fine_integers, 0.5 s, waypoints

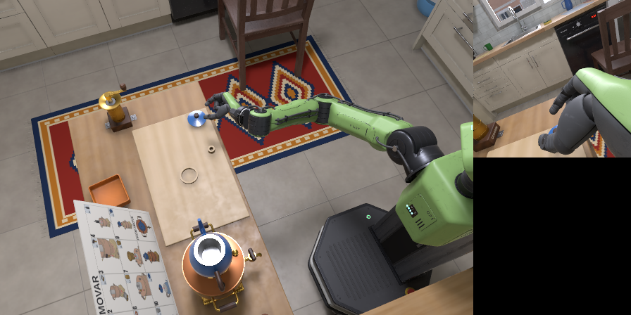R 534 -577 154, 77 -33 -54, -40 -92 -1, 20, tips 15 22 124, 15 71 125, 6 43 74, -10 40 67. Camera 688 143 1249, -15 -42 -89, -94 35 -1
53439,-57707,15444,25552,-5386,13933,2035,1471,2189,12416,1510,7128,12492,622,4319,7445,-997,4023,6657

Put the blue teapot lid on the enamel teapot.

52703,-63175,8978,25544,-4982,13435,2097,1448,2186,12424,1488,7148,12492,616,4310,7444,-998,4094,6609
